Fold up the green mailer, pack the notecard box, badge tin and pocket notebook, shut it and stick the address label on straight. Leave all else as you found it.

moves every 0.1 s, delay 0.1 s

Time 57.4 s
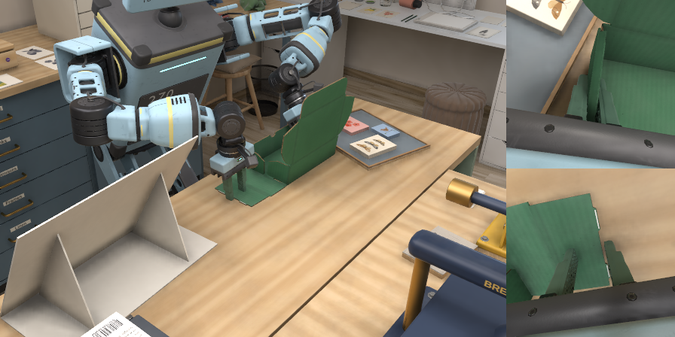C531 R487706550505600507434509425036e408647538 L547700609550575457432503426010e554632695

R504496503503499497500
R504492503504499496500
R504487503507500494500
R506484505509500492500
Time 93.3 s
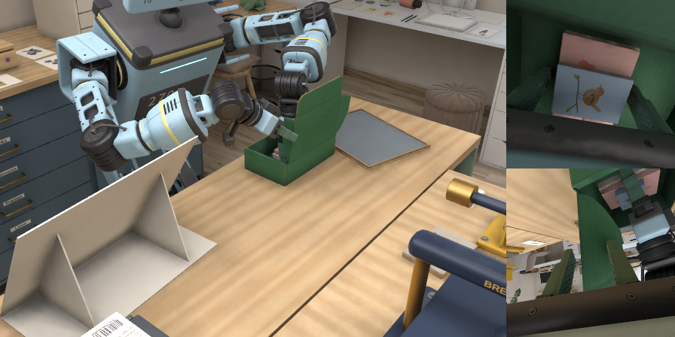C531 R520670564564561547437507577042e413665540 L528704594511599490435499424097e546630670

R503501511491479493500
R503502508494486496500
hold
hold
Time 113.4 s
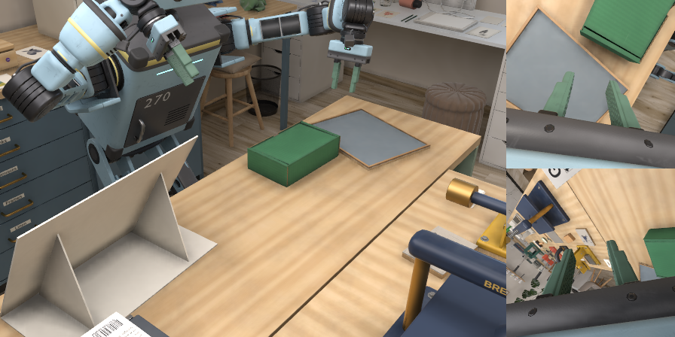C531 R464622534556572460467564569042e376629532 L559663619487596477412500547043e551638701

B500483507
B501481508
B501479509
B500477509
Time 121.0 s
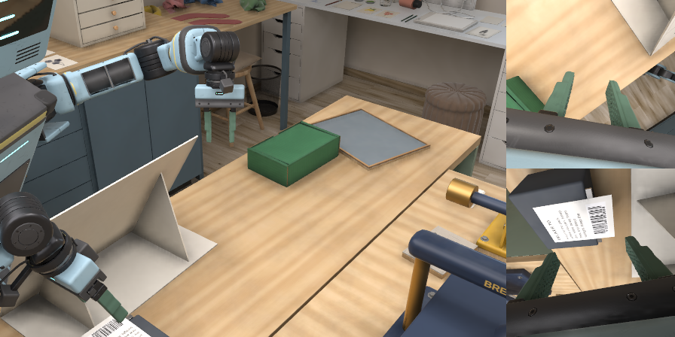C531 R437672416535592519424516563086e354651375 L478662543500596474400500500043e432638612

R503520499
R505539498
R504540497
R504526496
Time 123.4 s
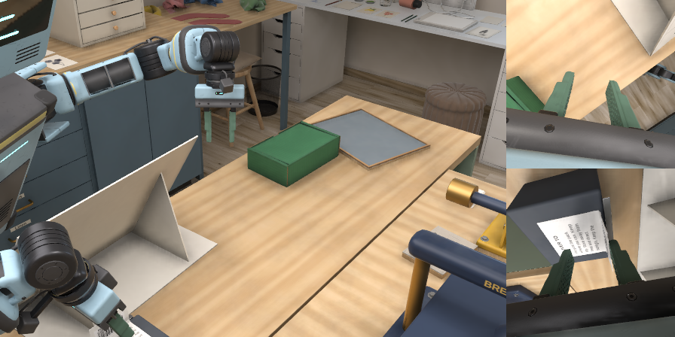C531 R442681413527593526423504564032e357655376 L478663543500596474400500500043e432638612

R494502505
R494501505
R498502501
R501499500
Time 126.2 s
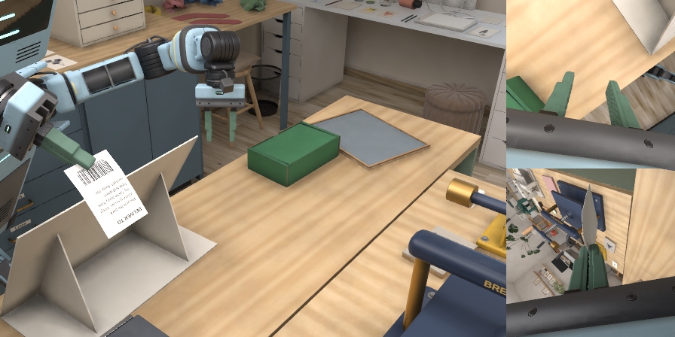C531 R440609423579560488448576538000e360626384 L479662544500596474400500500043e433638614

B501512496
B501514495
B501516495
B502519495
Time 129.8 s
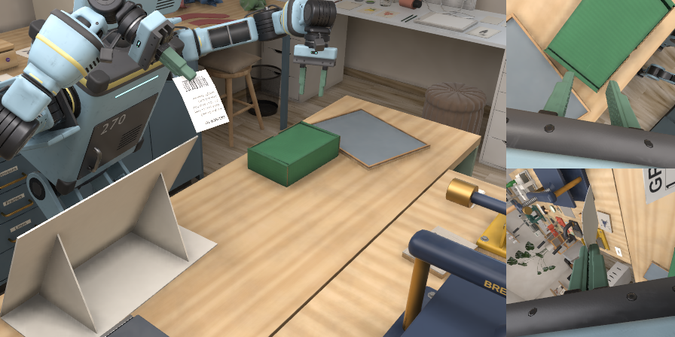C531 R471609507573560467460576551000e382626491 L541663613493596475404500527043e515638692

B502531490
B502529491
B502527491
B502525492
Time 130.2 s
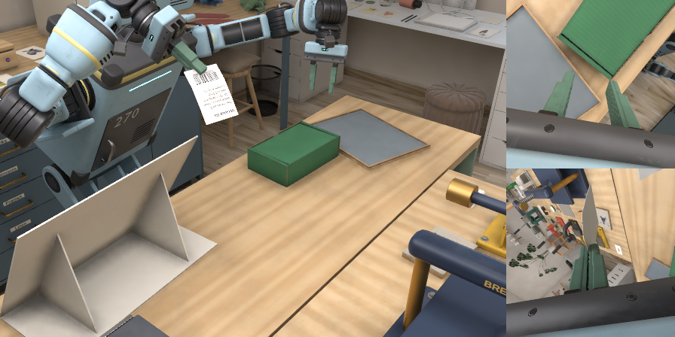C531 R474609514572560465462576552000e386626501 L547663619492596475404500529043e524638699

B502524493
B502522494
B502520494
B502518494
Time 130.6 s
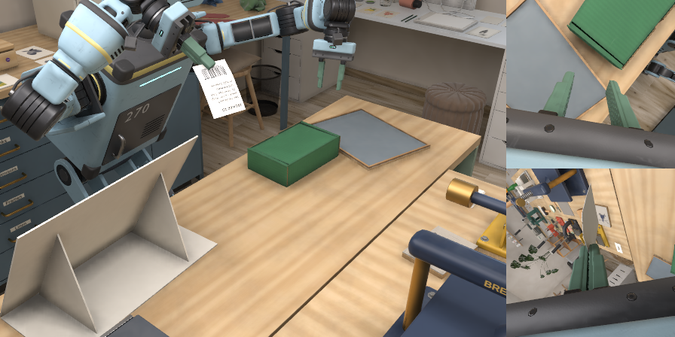C531 R478609520571560464463576553000e389626509 L553663623491596475405500531043e531638704

B501516495
B501514496
B501511496
B501509497
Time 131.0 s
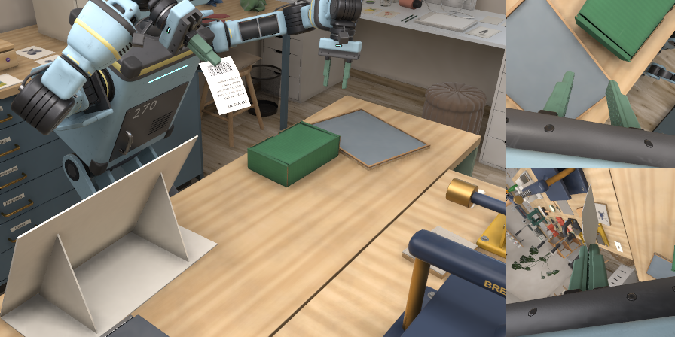C531 R480609524571560463463576553000e391626514 L556663626491596475406500533043e536638707

B501507498
B500505499
hold
hold
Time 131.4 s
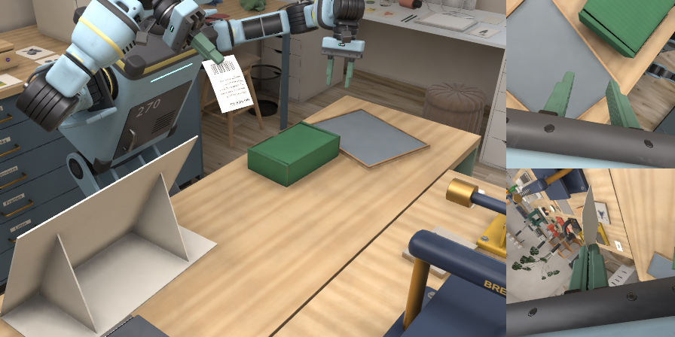C531 R481609526571560462464576553000e392626515 L558663627491596475406500533043e537638708

hold
hold
hold
hold
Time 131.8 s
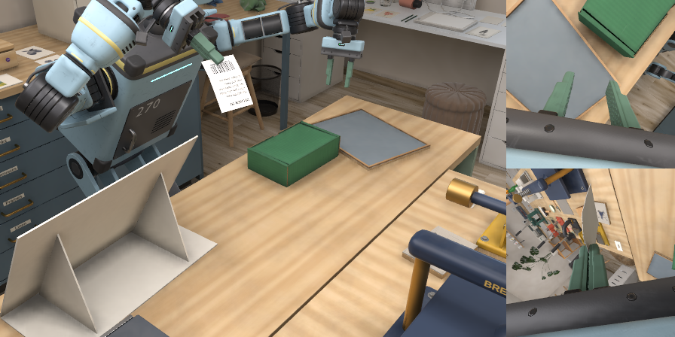C531 R481609525571560462464576553000e392626515 L558663627491596475406500533043e537638708

hold
hold
R510514515500498500500 L502500479500505500460
R520528531499497499500 L505500458500509500460
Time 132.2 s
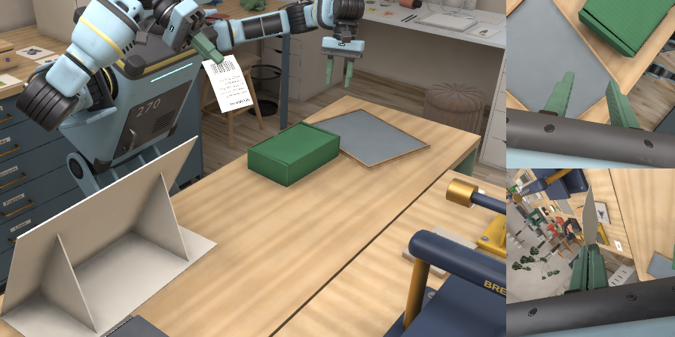C531 R483612530572559463463577552000e393626515 L558662622490596475407500538029e538638705

R524536537499496499500 L506501447501511500464
R523535537499496499500 L506501452500510499500
R523534538499496499500 L502500470500507499500
R523534539499496499500 L501500490
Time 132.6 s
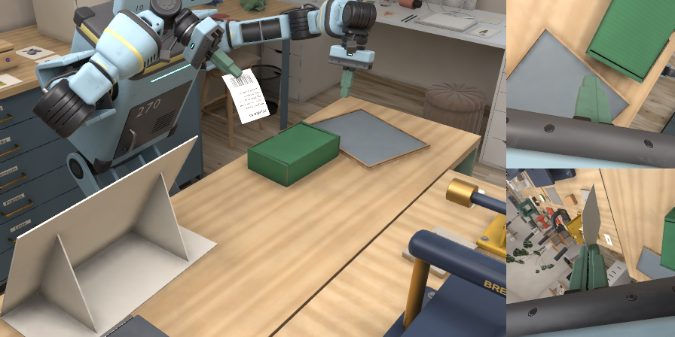C531 R492626544574558466462578549000e402630516 L560663606487597478413500548000e537636684

R523534539499496499500
R524534538499496499500e529508508
R523534537499496499500e529506510
R523534537499496499500e532510512
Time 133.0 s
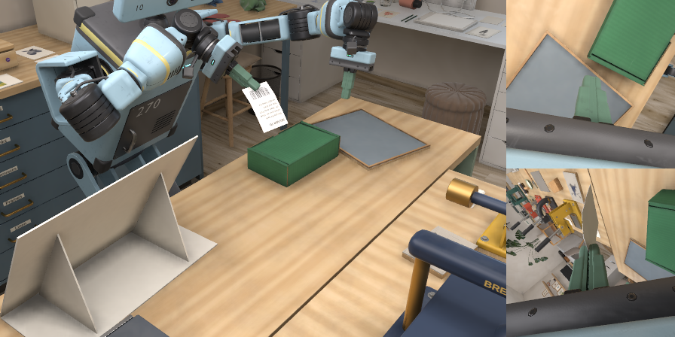C531 R503642562577556470460580545000e415633520 L560663606488597478413500549000e537636683

R523534538499496499500e534513514
R523534538499496499500e535513516 Le500498501
R523534538499496499500
R523534537499496499500
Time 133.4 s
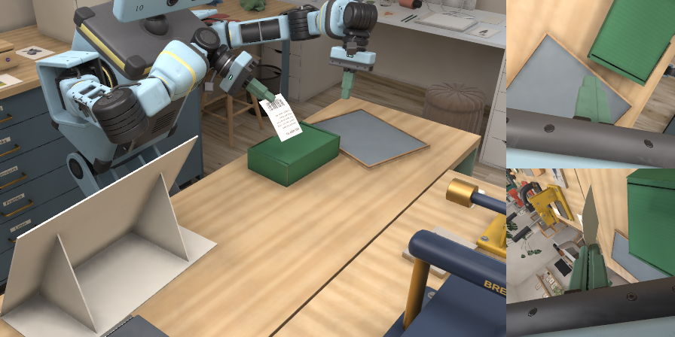C531 R512655577579554473459581542000e430639527 L560662606488597478413500549000e537635684

R520535534499496499500
R517534530499497499500
R509535520
R502533510500499500500
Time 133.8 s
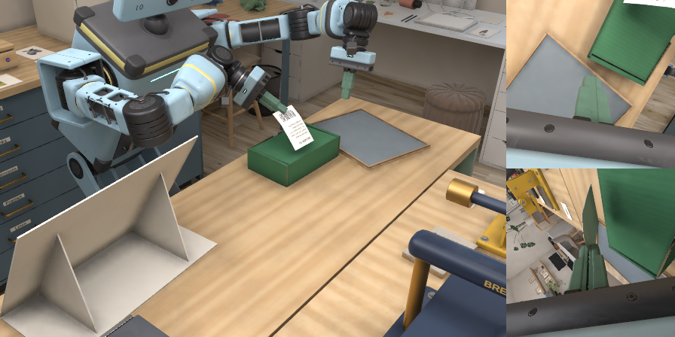C531 R519670589581553475458582539000e440647534 L560663606488597478413500549000e537636684

R498521503
hold
R500500499
hold
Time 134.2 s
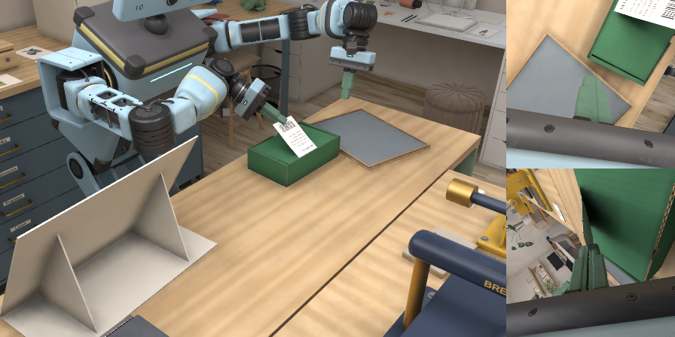C531 R519675590581553476458582539000e440650534 L560663606488597478413500549000e537636684

hold
R500500500
R498500502 L493504494
R495500506 L482512485
R494503508 L473518477
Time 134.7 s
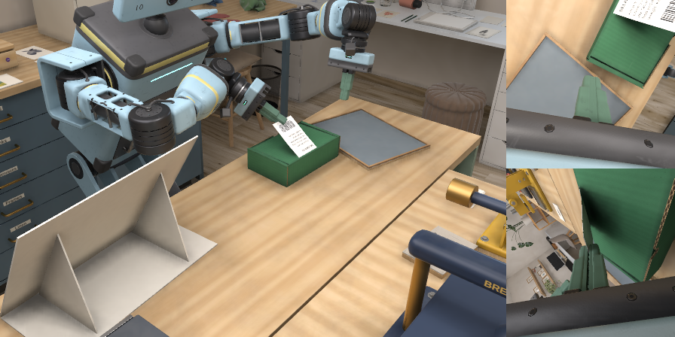C531 R518675591581554476458582539000e441650535 L557665603488597478413500548000e537637683

R494508507 L471520475e499506490
R495513505 L471519475
R495517505501500501500 L471519476
R496517504501500502500 L470519475
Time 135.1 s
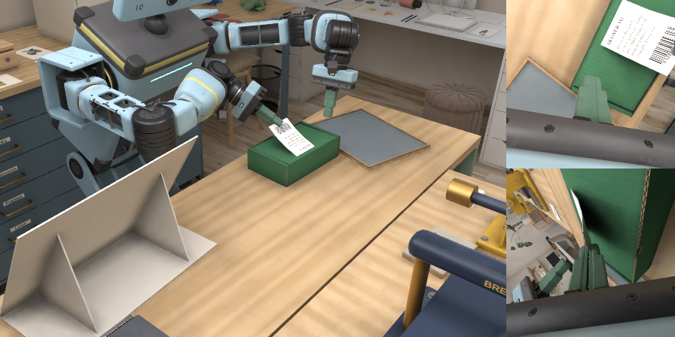C531 R516680594581554476458581540000e442653536 L544673592488597478413500549000e536640677

R497515502501500502500 L469519473
R498510501501500501500e499502499 L469520472499499500500e496506480
R499505500 L470520473
L477517480
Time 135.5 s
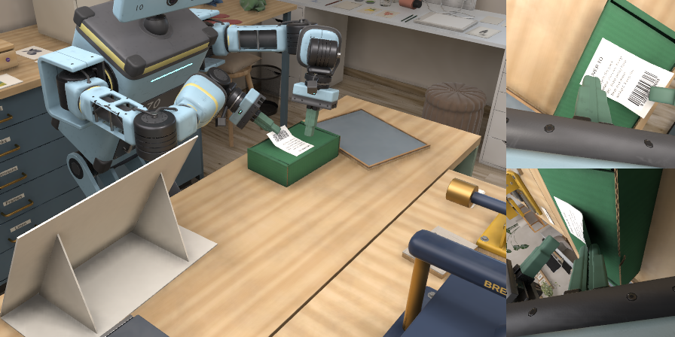C531 R515685594580556477456580541000e442655536 L531682580488597477412500548000e534643668

L488516489
L497515497
L500514500
L500510500
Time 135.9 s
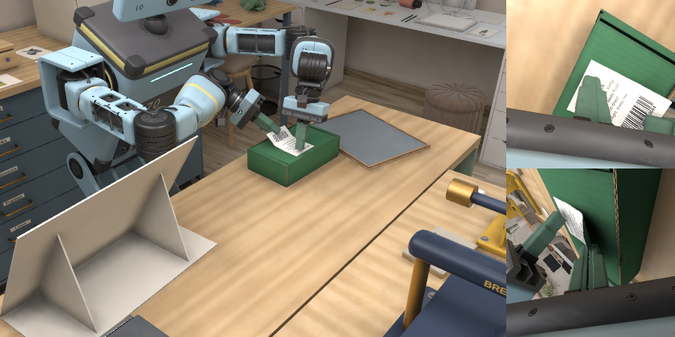C531 R515685594580556477456580541000e442655536 L528688578488596477412500548000e533646666

L500506500
L500506500
hold
hold
R500500500501500500514
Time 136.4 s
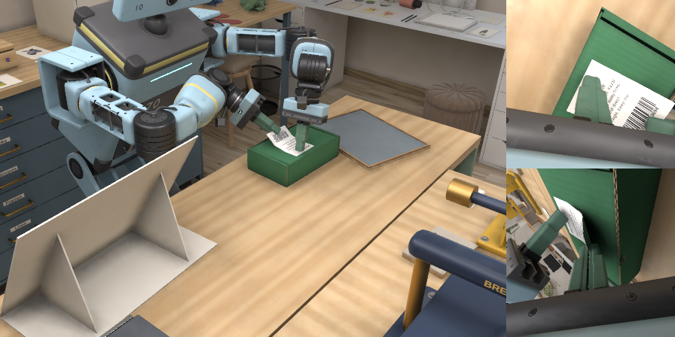C531 R515685594580556477456580541000e442655536 L528688578488596476412501548000e534646666

hold
hold
hold
R499497502
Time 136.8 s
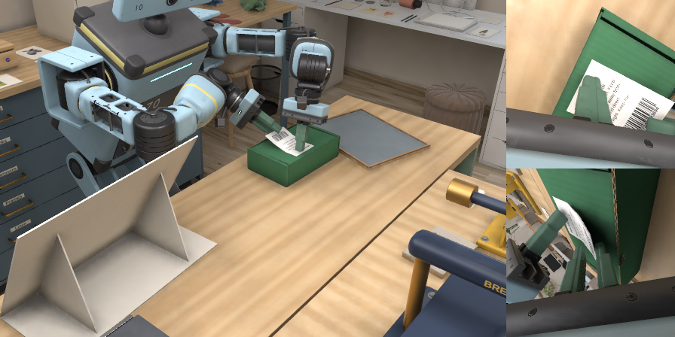C531 R514685594580556477456580541014e442655535 L528688578488596476412501548000e534647666

R494491506
R486487504500501504500 L499502501
R478486497502504510500 L496495504
R471486488503506515500 L489492510
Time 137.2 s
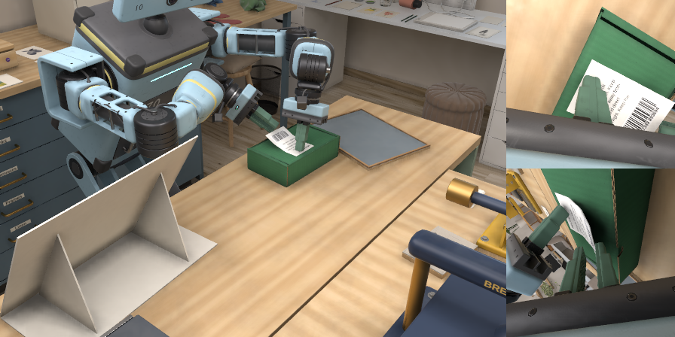C531 R510681596577559476453578542014e442652536 L528688578488597477412500548000e534646667

R466486482504507519500e488474490 L481492517e505494516
R463487480505508521500e483462488 L482502518e505497515
R462486479505509522500e480457489 L490512510
R462487479505509523500e477459491 L498514502e501504503
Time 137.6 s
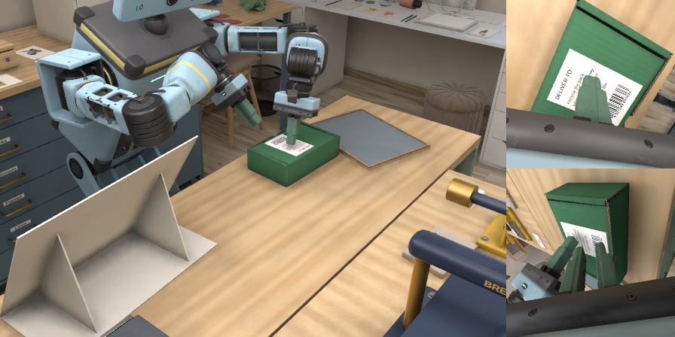C531 R496675588555579474440560552014e435638531 L521687584488597477412501548000e536645673

R462487478505509523500e474461492 Le500506500
R470490483504507518500e479472494 L499502501
R486494491503504509500e489487497 L496494503
R497499498e498497500 L490490510
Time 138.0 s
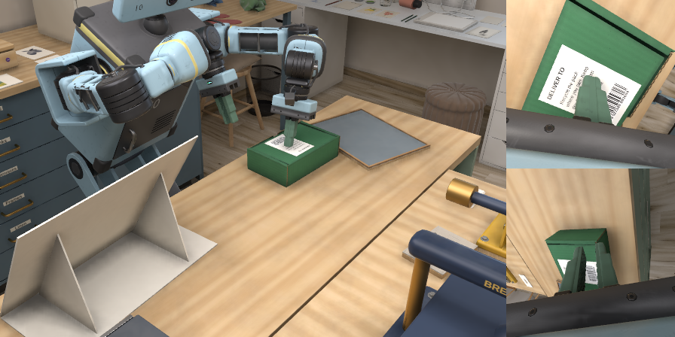C531 R482670580528593475432538563014e427626529 L520687585488597477412500548000e536646673

Re500498501 L482492518
L482502517
L490513509
L498515502
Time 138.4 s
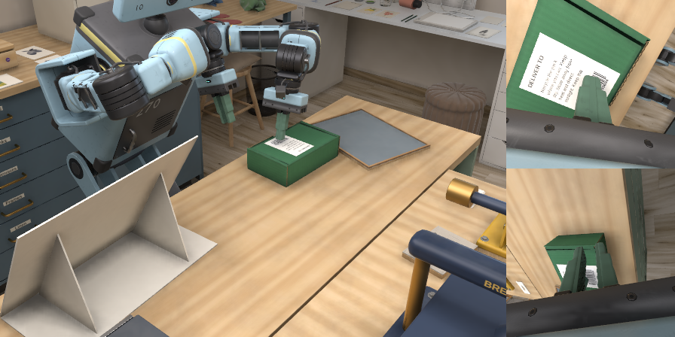C531 R481670581528593475432537563014e427626529 L514687590488596477412501548000e537646678

hold
L501506499
hold
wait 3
R501500499
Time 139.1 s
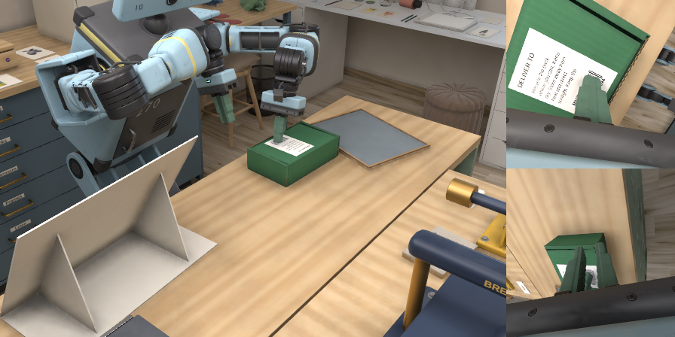C531 R482670581528593475432537563014e427626529 L514688591488596477412500548000e537647678

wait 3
R499497499500500500540 L502487500500501500540
R496494499500500500540 L505469501500500500540
R494492500500500500540 L517464504500500500540e499480505
R494493500500500500536e494488502 L530474510500500500540
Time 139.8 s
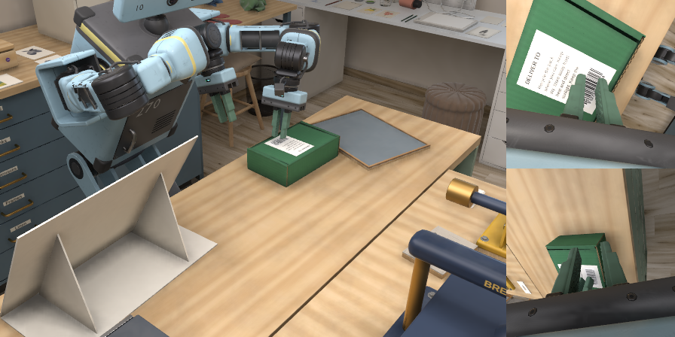C531 R481668580528593475432537563041e426625528 L516680591488596477412500548029e537642678

R495493500e492485502 L539481514500500501534
R495493500e493488502 L542484515
Re495492501 L543485514
R499498500 L543485514
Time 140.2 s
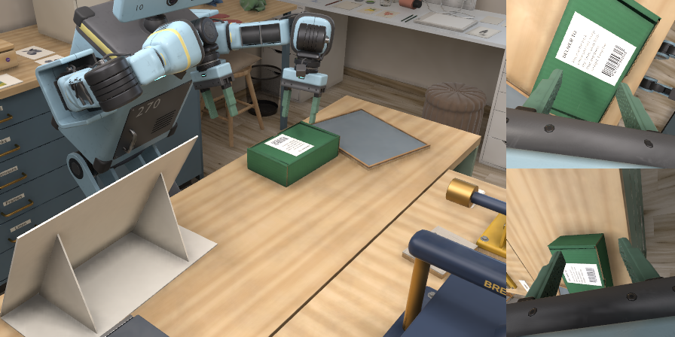C531 R478665580528593475432538563070e423620529 L533672597487596477412499548070e537639684

R500500500 L544484514
L543485514
L543485514
L540486514
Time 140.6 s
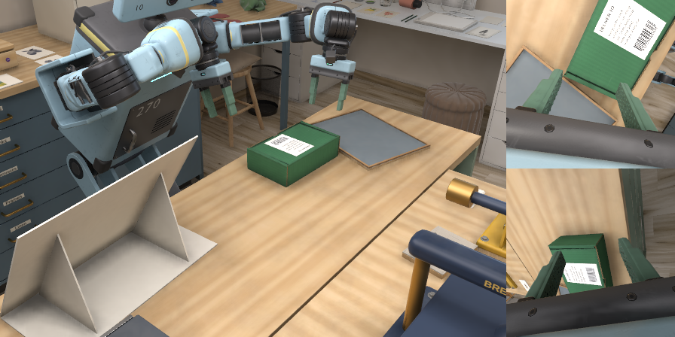C531 R478665580528593475432537563070e423619529 L551666603487596477412499548070e537637685

L525491509
hold
hold
hold
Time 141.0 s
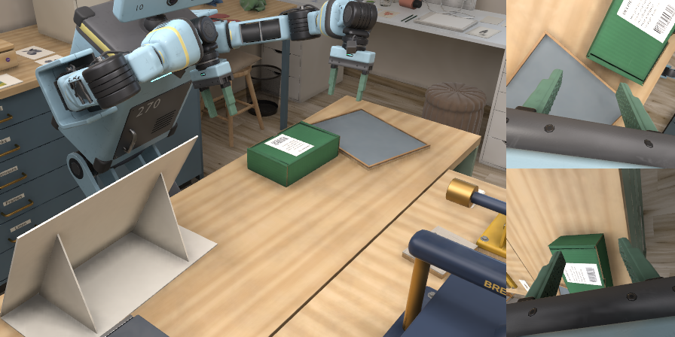C531 R478665580528593475432537563070e423619529 L560662606487596477412500548070e537636685

hold
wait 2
R499500501
hold
hold
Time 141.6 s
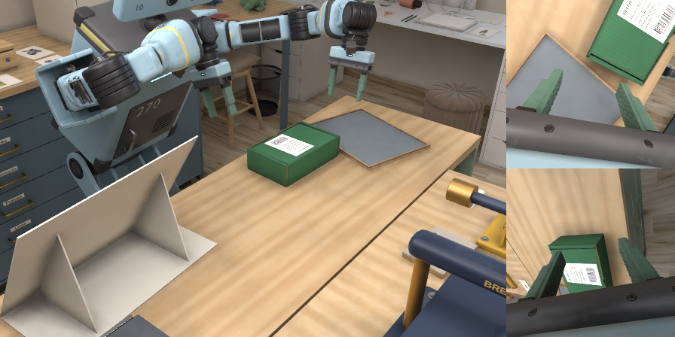C531 R478665581528593475432537563070e423619529 L560662606487596477412500548070e537636685

hold
hold
hold
hold
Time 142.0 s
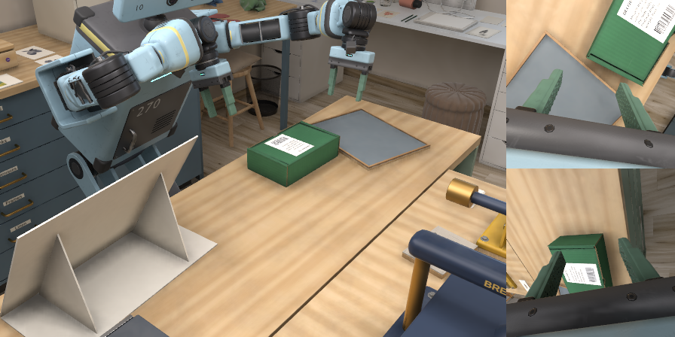C531 R478665581528593475432537563070e423619529 L560662606487596477412500548070e537636685

hold
hold
hold
hold
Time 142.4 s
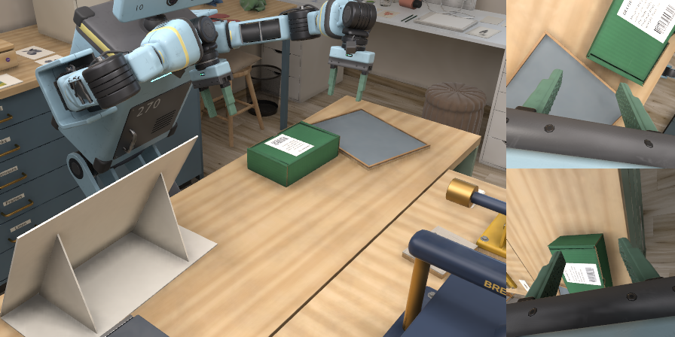C531 R478665581528593475432537563070e423619529 L560663606487596477412500548070e537636685

done
